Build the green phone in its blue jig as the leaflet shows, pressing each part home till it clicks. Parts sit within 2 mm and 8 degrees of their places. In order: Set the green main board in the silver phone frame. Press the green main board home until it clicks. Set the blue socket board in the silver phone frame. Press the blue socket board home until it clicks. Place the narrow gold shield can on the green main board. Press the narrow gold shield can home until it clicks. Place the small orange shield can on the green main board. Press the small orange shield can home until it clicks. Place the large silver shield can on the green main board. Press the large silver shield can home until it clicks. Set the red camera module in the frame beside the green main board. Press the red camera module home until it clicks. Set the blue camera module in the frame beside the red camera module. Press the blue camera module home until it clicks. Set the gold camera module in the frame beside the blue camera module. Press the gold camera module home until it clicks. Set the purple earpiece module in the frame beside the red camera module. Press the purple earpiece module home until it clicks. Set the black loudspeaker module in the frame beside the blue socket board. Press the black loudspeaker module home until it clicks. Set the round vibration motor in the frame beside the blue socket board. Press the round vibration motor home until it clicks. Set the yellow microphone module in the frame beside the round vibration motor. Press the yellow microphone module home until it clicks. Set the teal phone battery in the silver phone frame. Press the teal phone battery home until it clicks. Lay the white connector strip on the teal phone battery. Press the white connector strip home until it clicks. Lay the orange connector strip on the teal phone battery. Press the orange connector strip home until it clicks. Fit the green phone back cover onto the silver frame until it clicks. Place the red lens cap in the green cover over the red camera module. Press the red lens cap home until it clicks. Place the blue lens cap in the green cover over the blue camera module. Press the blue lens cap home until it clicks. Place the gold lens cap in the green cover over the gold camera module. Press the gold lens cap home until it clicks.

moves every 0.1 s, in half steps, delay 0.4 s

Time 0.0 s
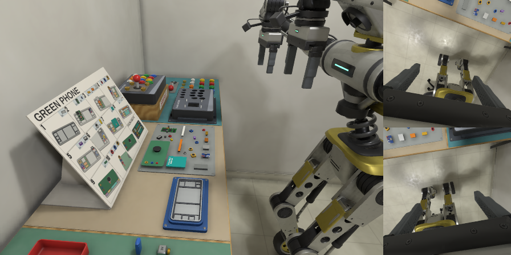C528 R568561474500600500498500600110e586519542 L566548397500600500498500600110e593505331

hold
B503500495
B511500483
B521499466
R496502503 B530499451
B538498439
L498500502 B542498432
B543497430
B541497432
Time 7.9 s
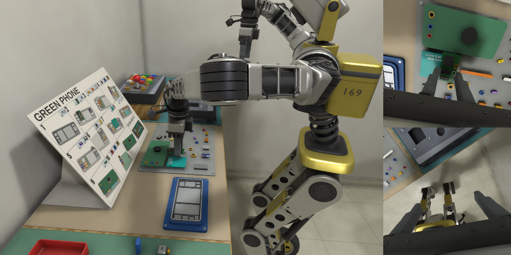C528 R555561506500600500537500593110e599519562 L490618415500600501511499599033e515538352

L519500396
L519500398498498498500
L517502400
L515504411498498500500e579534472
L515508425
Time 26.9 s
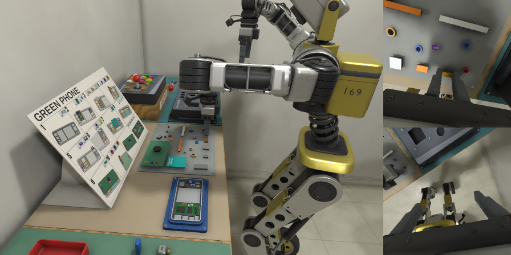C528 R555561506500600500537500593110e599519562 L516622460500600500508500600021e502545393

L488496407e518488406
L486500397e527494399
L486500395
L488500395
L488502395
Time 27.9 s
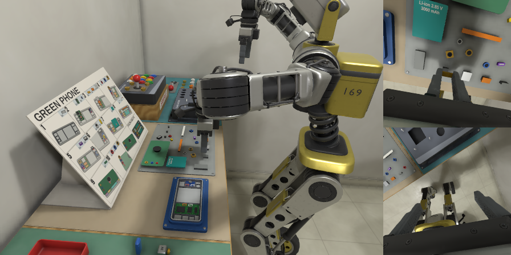C528 R555561506500600500537500593110e599519562 L511618419500600500508500600021e514542353

L486500393
L486500393
L486500393
L486502397e577528476
L488504409e564526482
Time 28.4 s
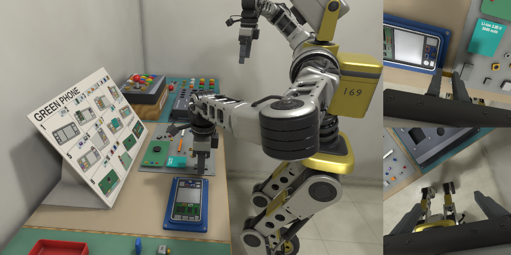C528 R555561506500600500537500593110e599519562 L507618391500600501508499600021e538548330

L491508425
L494510444
L495514464
L497514482
L499514494
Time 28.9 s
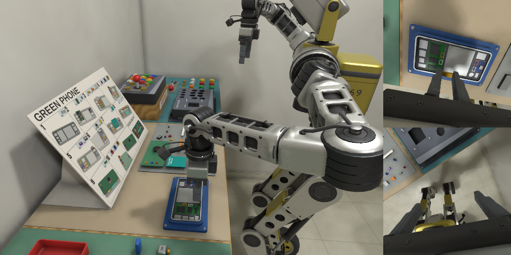C528 R555561506500600500537500593110e599519562 L504619365500600501508499600021e559554321

L500510500
L500508502
hold
hold
hold
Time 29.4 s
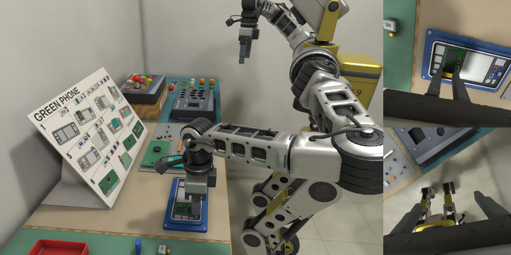C528 R555561506500600500537500593110e599519562 L503622358500600500508500600021e564555320

L500500500500500500510
L500500500500500500505
hold
hold
L500496500
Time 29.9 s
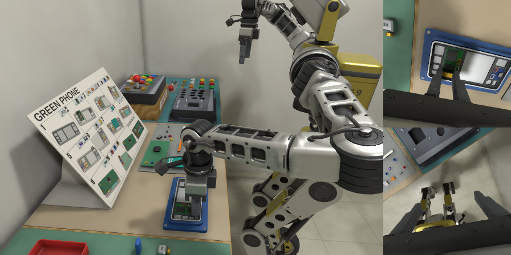C528 R555561506500600500537500593110e599519562 L503623358500600500508500600026e563554320

L500492500
L498492500
hold
L498498500
L500498500500500500474
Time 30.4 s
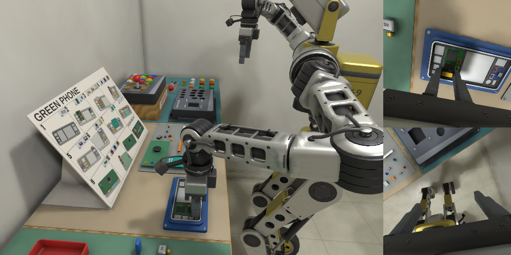C528 R555561506500600500537500593110e599519562 L503622358500600500508500600026e563554320

hold
L500500500
hold
L500502500
L500506500
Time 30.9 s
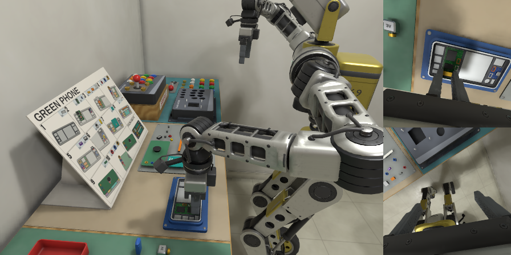C528 R555561506500600500537500593110e599519562 L503621358500600500508500600003e563554320

L500510498
L500512498
L500516500
L500520500
L500522498
L502524498
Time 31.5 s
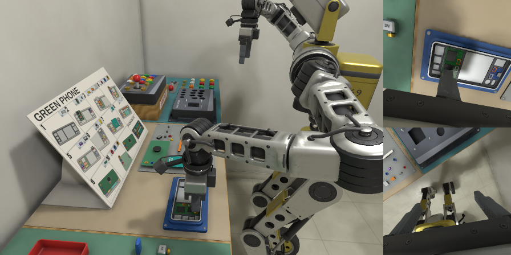C528 R555561506500600500537500593110e599519562 L503622358500600500508500600000e563554320

hold
hold
L502504498
L502486502500500500531
L502478512
L504476528500500500500
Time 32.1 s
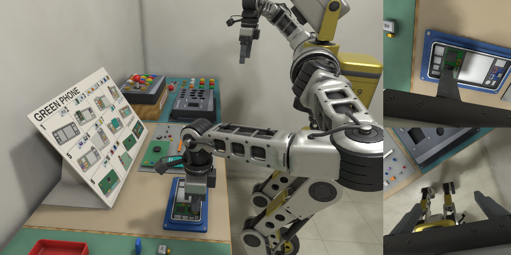C528 R555561507500600500537500593110e599519562 L503622358499600500508500600000e563554320

L506486554
L507492576
L512496591
L513498599
L514500603
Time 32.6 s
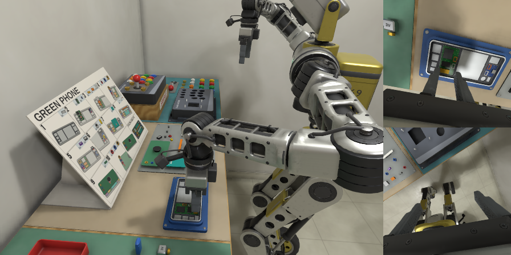C528 R555561506500600500537500593110e599519562 L503619361500600500508500600031e562554320

L514500605
L514500605e409474554
L514500605e407470567
L512500605e407470579
L512500603
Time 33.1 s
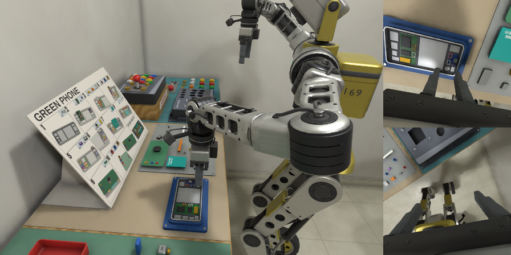C528 R555561506500600500537500593110e599519562 L506618384500600499508501600031e545550326

L514500605
L516502603
L514500603e441488604
L511500601
L512500591
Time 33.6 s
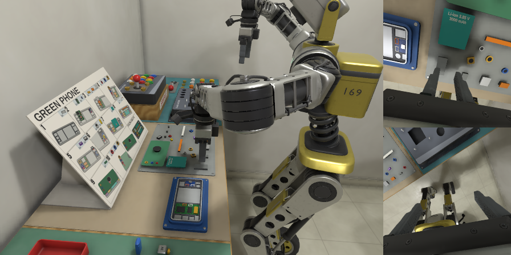C528 R555560506500600500537500593110e599519562 L509618412500600499508501600031e521543344

L510500577
L508500553
L505498534
L502500516
hold
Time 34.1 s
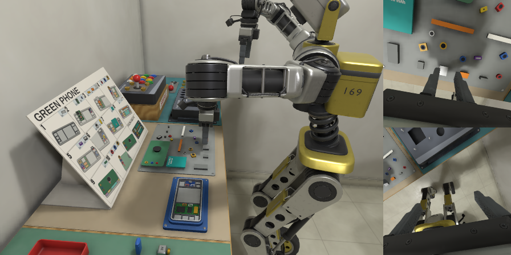C528 R555561506500600500537500593110e599519562 L513618439500600499508501600031e506541371

hold
hold
hold
L500510500
L500520498
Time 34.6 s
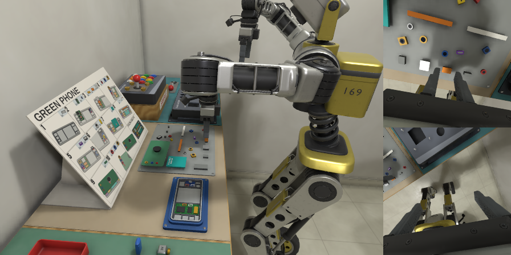C528 R555561506500600500537500593110e599519562 L514618447500600500508500600031e504541379

L500524498
L500522500
L500516500
L500510500
hold
hold
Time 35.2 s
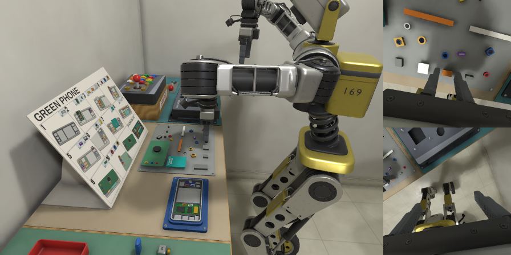C528 R555561506500600500537500593110e599519562 L514622447500600500508500600031e503543379

L500500500500500500480
hold
hold
hold
hold
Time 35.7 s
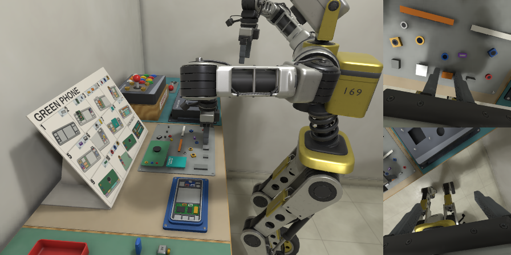C528 R555561506500600500537500593110e599519562 L514624447500600500508500600031e503545380

hold
L500488500e500486502
L500476498
L498474488
L496482472
L490486447
L487492425
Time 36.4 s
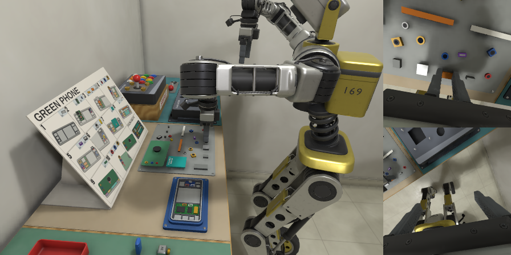C528 R555560506500600500537500593110e599518562 L514622447500600500508500600021e503544380

L484498409
L483500401
L482500397
L480500396
L480500396
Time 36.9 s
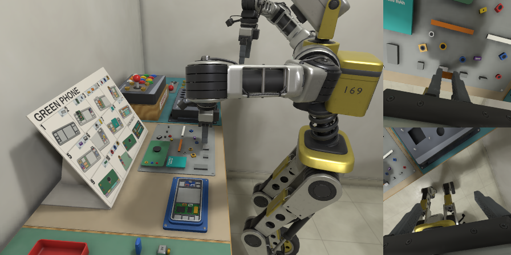C528 R555561506500600500537500593110e599518562 L512618434500600500508500600021e507541368

L482500397
L482500397
L482500395
L480500396e587526444
L480500396e582526455
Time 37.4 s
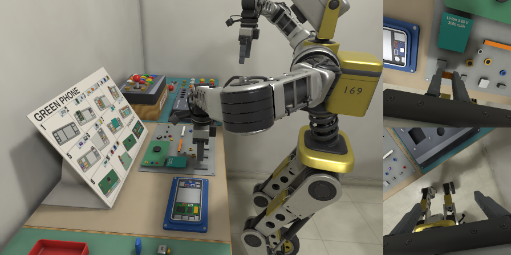C528 R555561506500600500537500593110e599518562 L507618407500600500508500600021e523544342

L481500398e578524468
L483500399e571522473
L484504409498502500500
L486508423
L490510447
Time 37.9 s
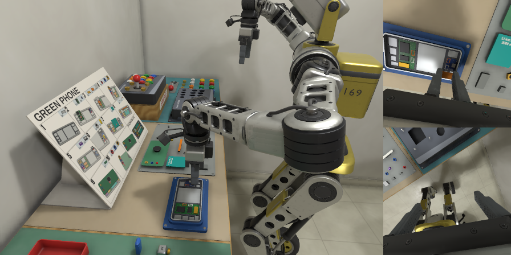C528 R555561506500600500537500593110e599519562 L502618379500600500508500600021e546550325

L495514466
L496514484
L497514494
L500512500
hold
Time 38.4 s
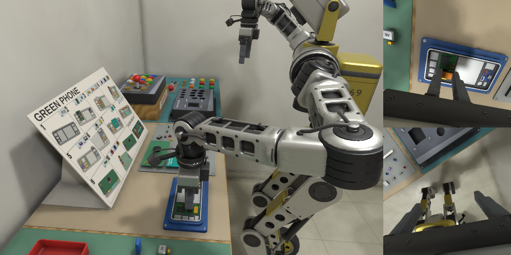C528 R555561506500600500537500593110e599519562 L499620360500600500509500600021e559553321

L500504502
hold
hold
hold
L500498500500500500510
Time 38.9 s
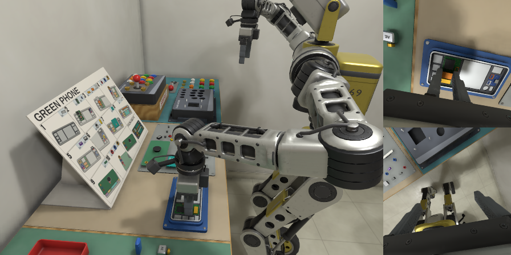C528 R555561506500600500537500593110e599519562 L499623358500600499509501600021e559553321

L500498500500500500505
L500500500
hold
L500498500
L500492500
L502492500
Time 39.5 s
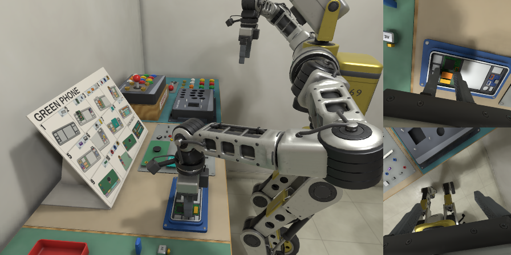C528 R555561506500600500537500593110e599519562 L499623358500600499509501600026e559553321

L504496499
hold
hold
L500500500500500500474
hold
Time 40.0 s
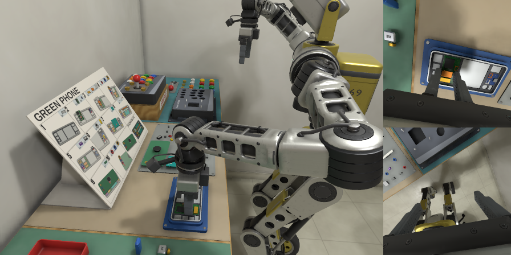C528 R555561506500600500537500593110e599519562 L499622358500600500509500600026e559553321

hold
hold
hold
L500504500
L500508500
L500514500
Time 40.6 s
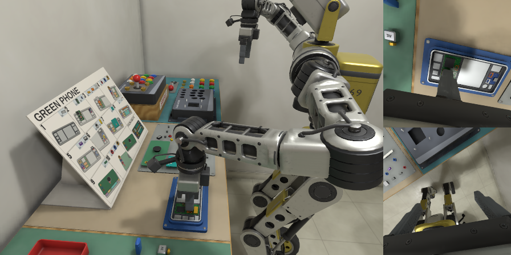C528 R555561506500600500537500593110e599519562 L499621358500600500509500600000e559553321

L500516500
L500520500
L502522500
L502524500
hold
hold
